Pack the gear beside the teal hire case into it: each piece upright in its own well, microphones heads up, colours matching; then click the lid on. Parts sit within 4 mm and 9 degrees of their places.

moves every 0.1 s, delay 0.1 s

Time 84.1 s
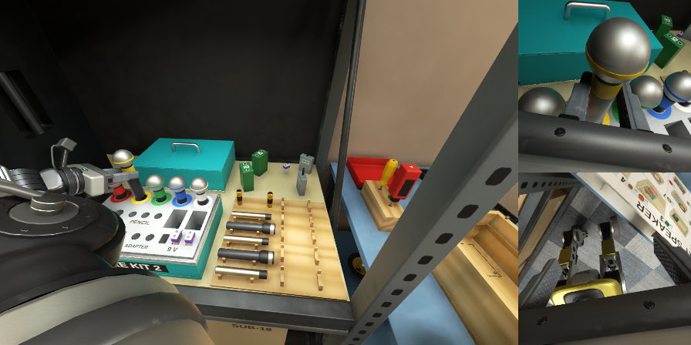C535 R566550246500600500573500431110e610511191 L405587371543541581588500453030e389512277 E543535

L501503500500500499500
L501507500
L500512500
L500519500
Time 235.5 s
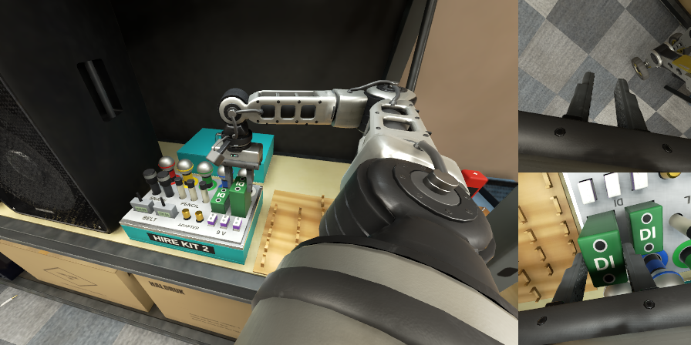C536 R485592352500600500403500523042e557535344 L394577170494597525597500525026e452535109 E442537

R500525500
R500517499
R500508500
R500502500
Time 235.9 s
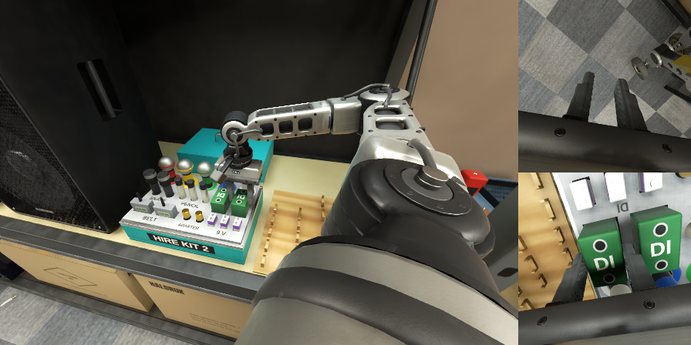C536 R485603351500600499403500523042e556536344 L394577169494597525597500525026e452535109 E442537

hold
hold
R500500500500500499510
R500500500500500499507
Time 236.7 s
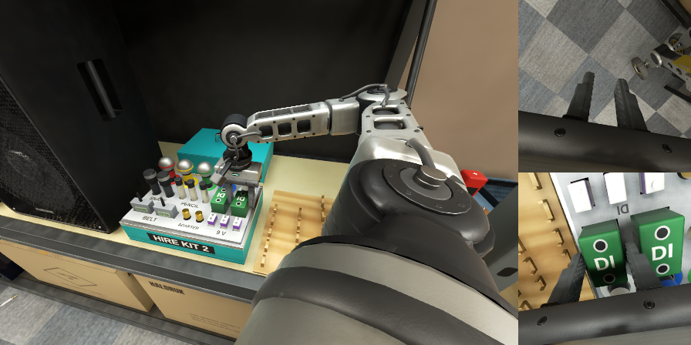C536 R485604351500600500403500523049e556536345 L394577170494597525597500525026e452535110 E442537

R500483500
R499472500
R499467502501497499484
R499467505503493498500
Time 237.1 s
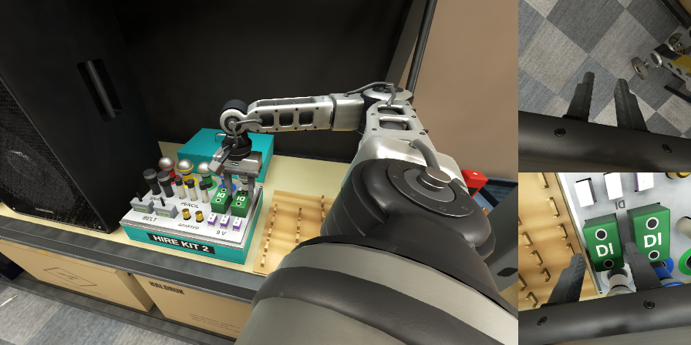C536 R485594352500600500403500522046e557536344 L394577170494597525597500525026e452535110 E442537

R497473512505489496500
R494480520507485495500
R492486525508484495500
R491490528508484495500e484489505 Le500500499
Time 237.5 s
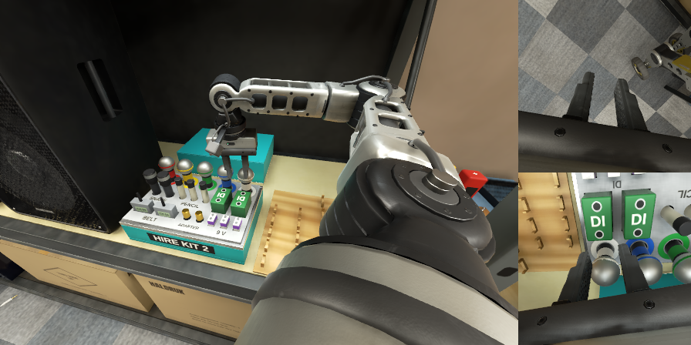C536 R483582360506599511400506501033e551533347 L394577170494597525597500525026e452535110 E442537

R491493530507484495500e486489504
R492494531508484495500 Le500500499
R492496531508484495500
R492497531508484495500
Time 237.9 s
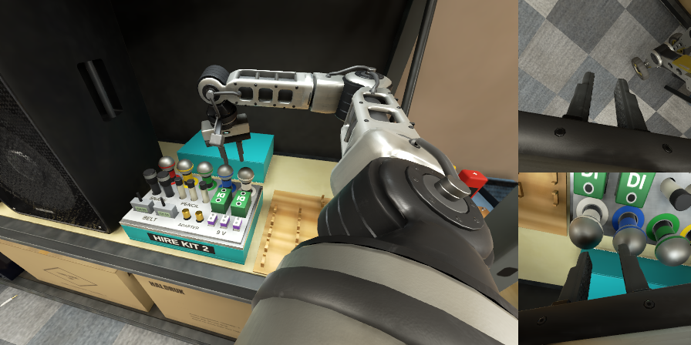C536 R480580372509597522403514480033e547530348 L394577170493597525597500525026e452536110 E442537

R493498531508484495500
R493499531508483495500
R493499532508483496500
R493499532508484496500
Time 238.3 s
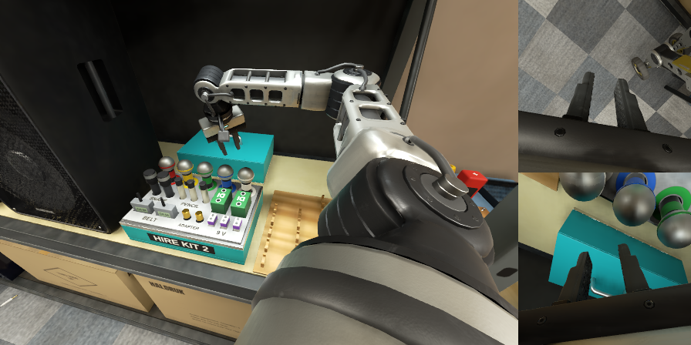C536 R476579386509593535412525458033e542529349 L394578170493597525597500525026e452536110 E442537

R493500532508484495500
R494501531508484495500
R494501531508484495500
R494501532508484496500
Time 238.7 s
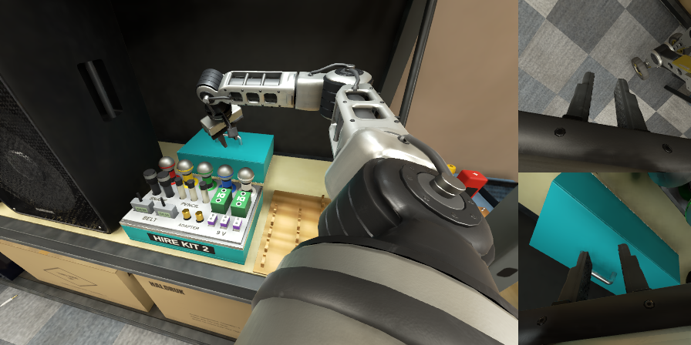C536 R473580402505587549429538440033e538529350 L394578170494597525597500525026e452536110 E442537

R494501532508483496500
R495502531508483495500
R495502531508484495500
R495503531508484496500
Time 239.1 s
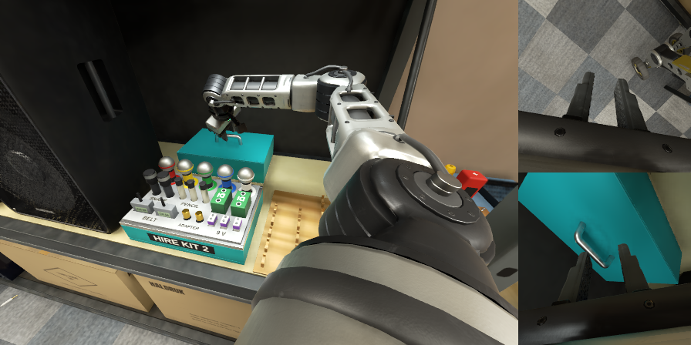C536 R471580414499581558447549431033e537530350 L394578170493597525597500525026e452536110 E442537

R495504530508484496500
R495505530508484496500
R495506528507484496500e493500501
R495506525507485496500
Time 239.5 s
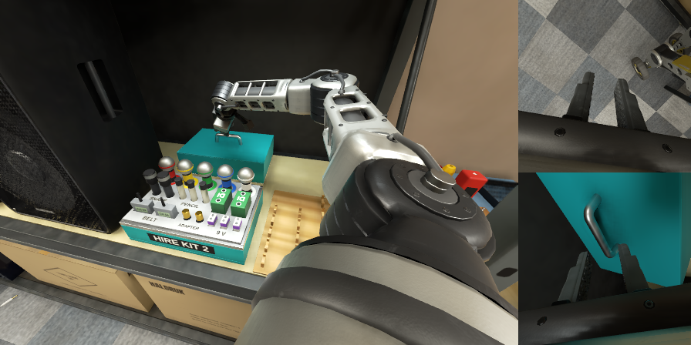C536 R469582428489574566469560427033e534531351 L394578170493597525597500525026e452536110 E442537

R496504520506488497500
R498505512504493498500
R498503506502496499500
hold
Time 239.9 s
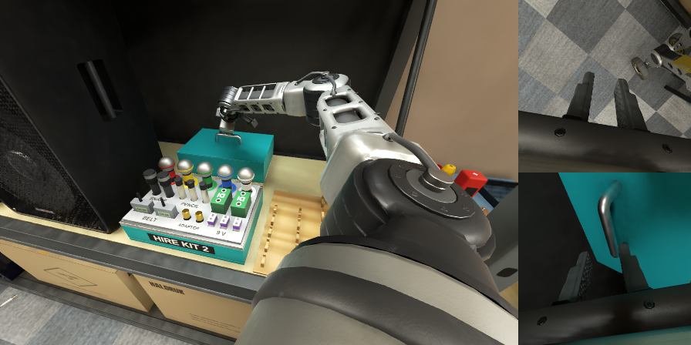C536 R467584435481570569484567428033e531532351 L394578170493597525597500525026e452536109 E442537

hold
R500500500
hold
R499504503
R498511507
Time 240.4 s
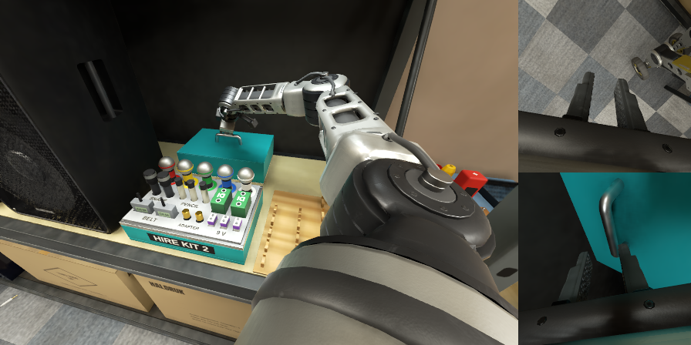C536 R467585436481570569484567428033e531532351 L394578170494597525597500525026e452536110 E442537

R497518511500500501500
R496522515
R495522516
R495520515
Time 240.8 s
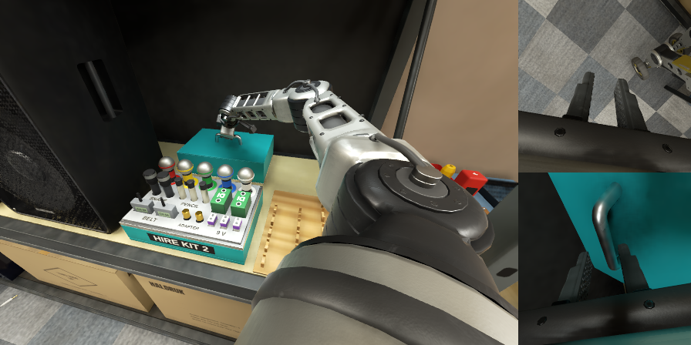C536 R465594442481570569483567427033e522537352 L394578170493597525597500525026e452536110 E442537

R497515511
R498510507
R499504504
R500501501
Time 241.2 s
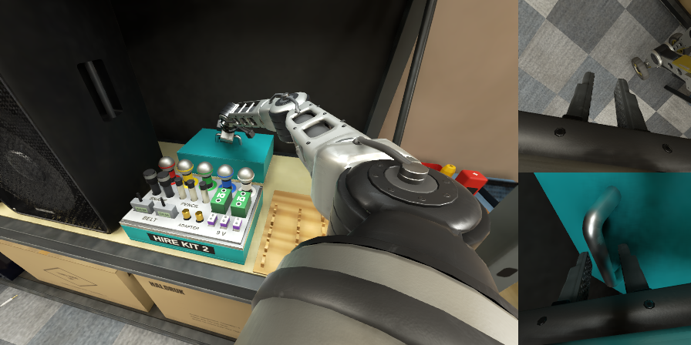C536 R464599445481570569483567428033e516541351 L394578170493597525597500525026e452536110 E442537

R500500500
hold
R500500500500500500467
hold
R500500500
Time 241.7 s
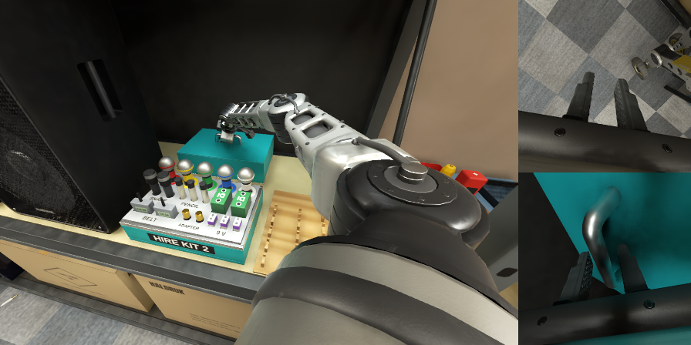C536 R464599446480570569483567428015e515541351 L394578170494597525597500525026e452536110 E442537

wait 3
R500498500
R500494500
R500484498499500500500
R499472495
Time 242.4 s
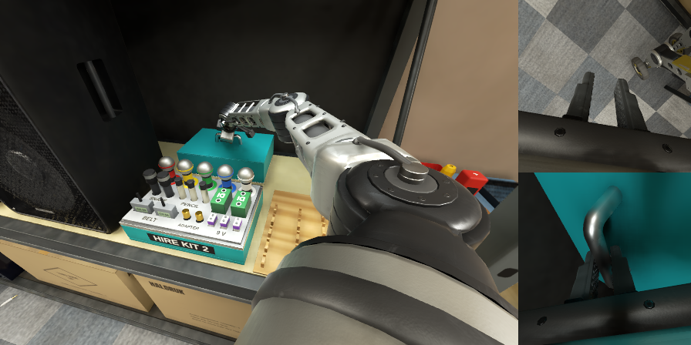C536 R465598445481570568484566427016e516541351 L394577169494597525597500525026e452536109 E442537

R499464490499500501500
R499459484498500501500
R498458481498500502500
R498460479499501502500
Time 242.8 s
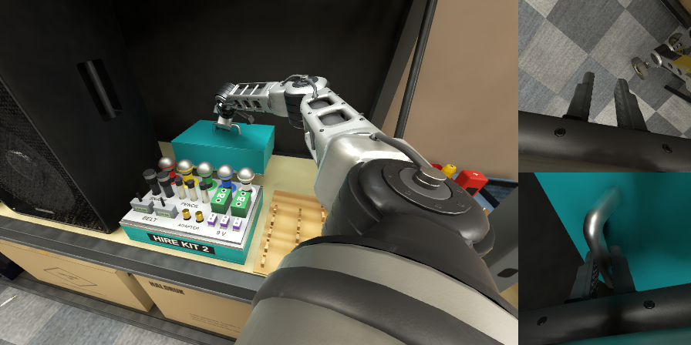C536 R464582440481572566483564425016e522533351 L394577169494597525597500525026e452536109 E442537

R498462478499501501500
R497463476499500501500
R496464474499499501500e515486497
R496465472499500501500
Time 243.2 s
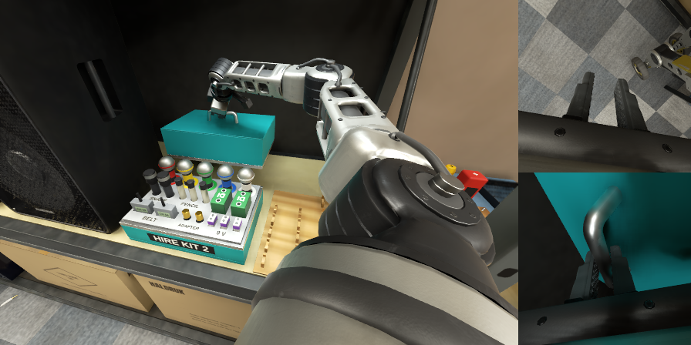C536 R463567430481574565482562424016e531527351 L394577169494597525597500525026e452536109 E442537

R495467470
R494470468
R494473465
R493476463
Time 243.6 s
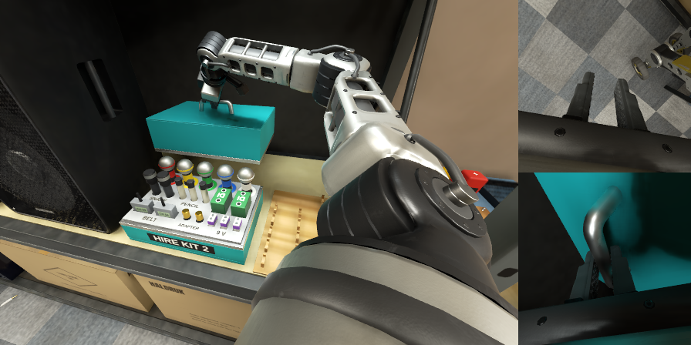C536 R461552414481574564481561423016e536522349 L394577169494597525597500525026e452536109 E442537

R492481461
R492486460
R491491459501499500500
R491496458502499500500
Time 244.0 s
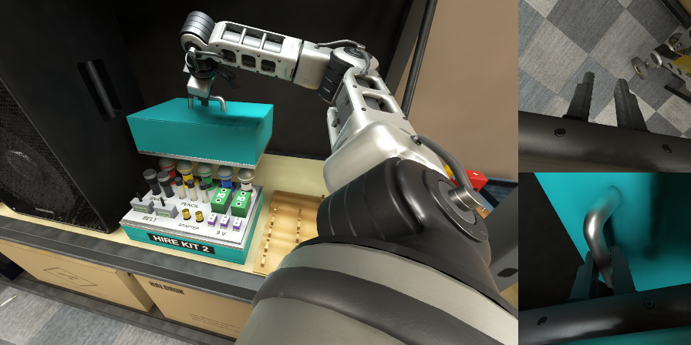C536 R458547397481574565481562424016e538521349 L394577170494597525597500525026e452536109 E442537

R490499457502499500500e499494499
R490502458502499500500
R490504458
R491505458502499499500
